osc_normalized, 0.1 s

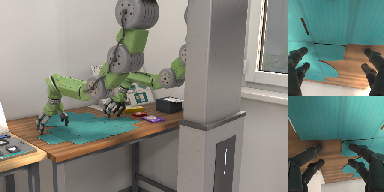R 652 -204 827, 42 12 -90, 0 99 13, 52, tips 18 -34 147, 18 34 146, -18 34 146, -18 -34 146. L 670 171 832, 41 -16 -90, 11 99 -12, 116, tips 18 66 147, 18 -66 147, -18 -66 147, -18 66 147. Base. Camera -719 1044 1324, 66 -73 -21, -74 -67 2

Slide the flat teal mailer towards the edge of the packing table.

[-0.038, 0.001, -0.002, 0.000, 0.000, 0.000, 0.17, 0.000, 0.000, 0.000, 0.000, 0.000, 0.000, 0.000, 0.000, 0.000, 0.000, 0.000, 0.000, -0.032, 0.005, -0.006, 0.000, 0.000, 0.000, -0.84, 0.000, 0.000, 0.000, 0.000, 0.000, 0.000, 0.000, 0.000, 0.000, 0.000, 0.000, 0.000, 0.000, 0.000, 0.000]
